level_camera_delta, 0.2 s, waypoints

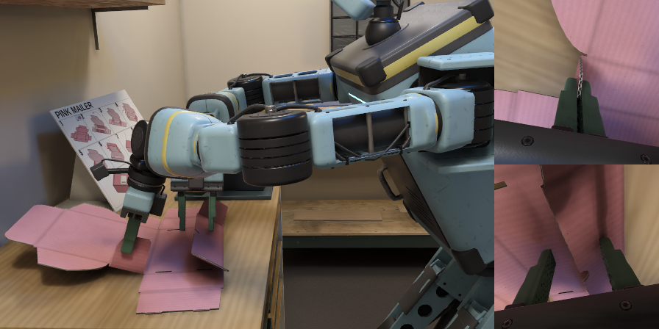R -127 419 1103, -5 94 -35, 100 5 1, 50. L -240 395 949, -33 94 -2, -4 0 100, 2. Base. Camera 457, -1 25 97, 100 4 0

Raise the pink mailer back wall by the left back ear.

R499509501501500501499 L523496502501501502501 B500500500
